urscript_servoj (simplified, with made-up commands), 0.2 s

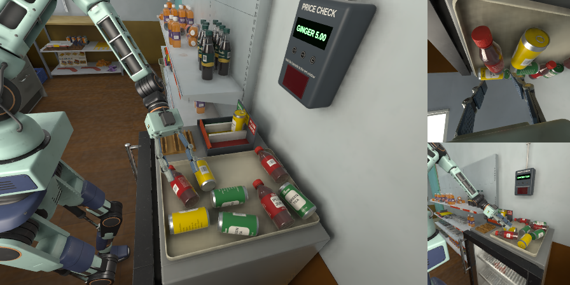R joints -57 47 -46 127 -51 30 134, 451 -116 99, 23 -79 -57, 93 35 -10, 67. Torso joints 415. Base. Camera 421 -515 536, 22 74 -64, 97 -25 5
servoj([-0.9896, 0.8290, -0.8094, 2.2250, -0.8851, 0.5263, 2.3397])
rq_move(131)
set_torso([0.415])
set_base([0.000, 0.000, 0.0000])

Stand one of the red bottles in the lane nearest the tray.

servoj([-0.9916, 0.8426, -0.8085, 2.2288, -0.8868, 0.5125, 2.3523])
